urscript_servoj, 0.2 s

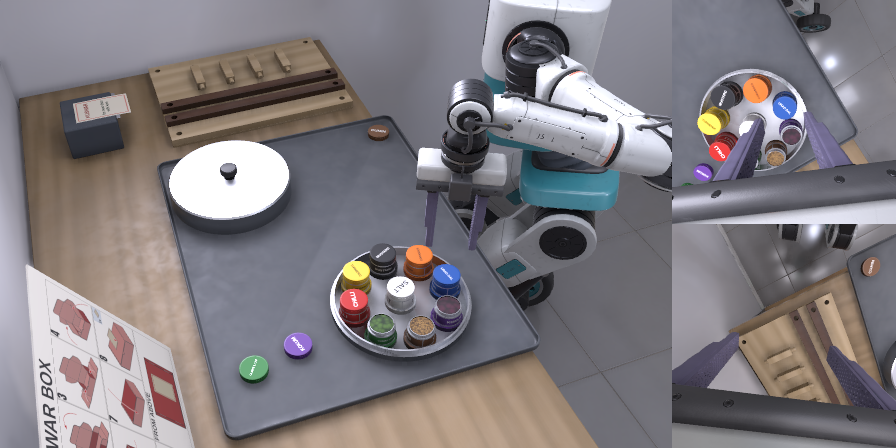R joints 125 17 -107 67 -57 98 -133, 514 -107 253, 0 0 -100, 0 100 0, 128. L joints 83 135 -65 126 106 -102 91, 137 521 137, 0 0 -100, -99 -12 0, 58. Torso joints 267. Base. Camera 100 1378 983, 19 -69 -69, -97 -25 -1
servoj([2.1778, 0.2950, -1.8664, 1.1689, -1.0015, 1.7094, -2.3149]) # right
rq_move(0) # right
servoj([1.4437, 2.3515, -1.1397, 2.2063, 1.8506, -1.7829, 1.5935]) # left
rq_move(140) # left
set_torso([0.267])
set_base([0.000, 0.000, 0.0000])

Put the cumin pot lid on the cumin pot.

servoj([1.4404, 2.3405, -1.1405, 2.2079, 1.8492, -1.7786, 1.5968]) # left
set_base([0.000, 0.000, 0.0003])
